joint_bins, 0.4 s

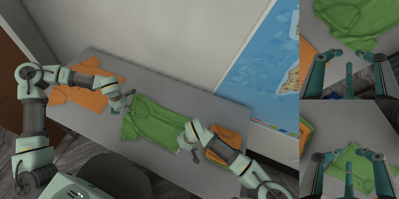R joints 107 46 -104 117 -111 99 119, 435 -208 101, 0 0 -100, -18 98 0, 37, tips 0 -26 146, 23 13 147, -23 13 146. L joints 119 38 -113 113 -100 87 -50, 464 159 145, 9 -5 -99, -8 -100 5, 37, tips 0 26 147, 23 -13 147, -23 -13 147. Torso joints 210. Base. Camera 160 -128 888, 49 21 -85, 43 -90 3

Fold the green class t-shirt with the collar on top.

128 129 128 128 128 128 127 67 128 128 128 128 128 128 128 128 128 126 121 131 155 129 127 119 67 128 128 128 128 128 128 128 128 128 128 128 128 128
